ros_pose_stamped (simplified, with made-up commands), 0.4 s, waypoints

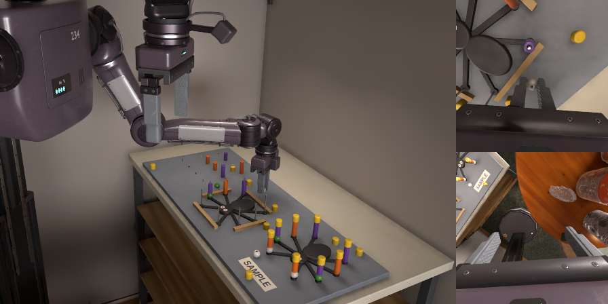R 454 -234 497, 0 0 -100, 0 -100 0, 110. L 523 414 57, 0 1 -100, 24 97 1, 17. Base. Camera 694 -865 745, -20 89 -40, 97 24 4
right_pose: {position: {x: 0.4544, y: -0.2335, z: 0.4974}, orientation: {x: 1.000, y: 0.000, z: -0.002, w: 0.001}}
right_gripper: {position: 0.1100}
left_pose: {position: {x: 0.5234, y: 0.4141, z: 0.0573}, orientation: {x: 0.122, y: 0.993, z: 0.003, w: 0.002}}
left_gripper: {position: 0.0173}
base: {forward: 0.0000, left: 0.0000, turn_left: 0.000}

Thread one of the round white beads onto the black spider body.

right_pose: {position: {x: 0.4538, y: -0.2338, z: 0.4976}, orientation: {x: 1.000, y: 0.000, z: -0.001, w: 0.000}}
left_pose: {position: {x: 0.4447, y: 0.3634, z: 0.0842}, orientation: {x: 0.122, y: 0.993, z: 0.000, w: 0.000}}
left_gripper: {position: 0.0000}
